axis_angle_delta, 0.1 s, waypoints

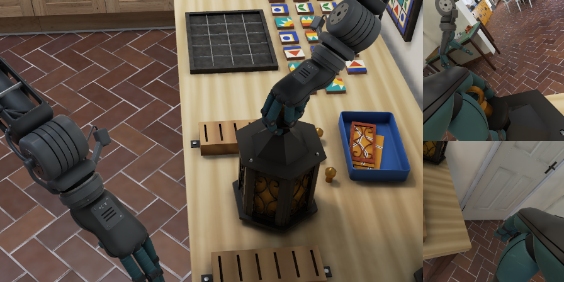R 265 -260 1005, 1 0 -100, 99 17 1, 96, tips 15 -12 123, 21 106 124, 4 106 125, -13 107 122. L 214 133 1030, -1 -12 -99, 12 99 -11, 24, tips 15 -27 122, 25 -69 124, 6 -64 123, -10 -43 56. Base. Camera 733 -499 1752, -55 47 -69, 65 76 0

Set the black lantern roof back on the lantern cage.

right position: 0.0 0.0 0.0
left position: 0.1 0.2 -0.5; rotation: 0.98 0.06 0.21 0.5; gripper: 1.0; thumb: 0.6 -3.4 -1.4; index: -0.5 2.3 -0.8; middle: 0.0 0.8 -0.3; ring: 0.0 0.0 0.0
base: 0.0 0.0 0.0
